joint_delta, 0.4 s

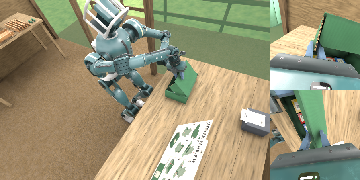R joints 118 2 -115 76 109 -68 -25, 532 41 971, 28 3 -96, 96 6 29, 32. L joints 43 48 -73 124 -31 -77 89, 523 186 909, 99 9 -9, 9 -100 1, 13. Torso joints 317. Base. Camera 755 -575 1744, -44 40 -80, 81 57 -16

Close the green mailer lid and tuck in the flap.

R498501498500498503499499 L487509501535497477491503 B500500500
